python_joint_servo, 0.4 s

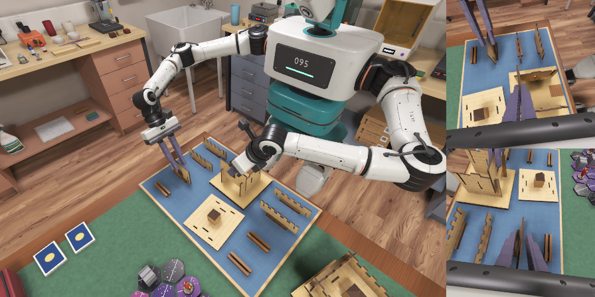R joints 75 48 -81 77 -72 72 -66, 538 -200 85, 0 50 -86, 100 -1 0, 25. L joints 82 32 -88 101 -86 61 -25, 449 -15 118, 0 -50 -87, -100 1 -1, 4. Torso joints 323. Base. Camera 833 324 730, -51 -50 -70, -69 72 -2
right.servo_j([1.310, 0.833, -1.410, 1.347, -1.255, 1.259, -1.152])
right.gripper.move(0.025)
left.servo_j([1.431, 0.551, -1.537, 1.756, -1.492, 1.069, -0.428])
left.gripper.move(0.004)
torso.move(0.323)
base.move(0.000, 0.000, 0.000)

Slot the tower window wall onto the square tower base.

right.servo_j([1.284, 0.826, -1.414, 1.334, -1.263, 1.235, -1.169])
left.servo_j([1.381, 0.546, -1.562, 1.740, -1.536, 1.026, -0.446])
left.gripper.move(0.000)
